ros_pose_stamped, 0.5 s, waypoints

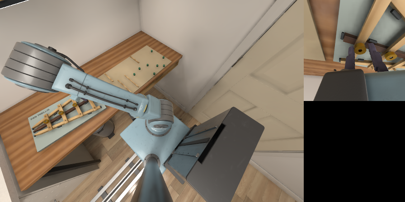R 537 197 937, 1 0 -100, -42 91 0, 31. Base. Camera -17 140 1546, 30 -32 -90, -72 -69 0
pose: {position: {x: 0.5367, y: 0.1974, z: 0.9367}, orientation: {x: -0.216, y: 0.976, z: 0.000, w: 0.003}}
gripper: {position: 0.0313}
base: {forward: 0.0000, left: 0.0000, turn_left: 0.000}

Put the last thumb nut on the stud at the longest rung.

pose: {position: {x: 0.5405, y: 0.1980, z: 0.9368}, orientation: {x: -0.347, y: 0.938, z: 0.004, w: 0.000}}
base: {forward: 0.0000, left: 0.0001, turn_left: 0.000}
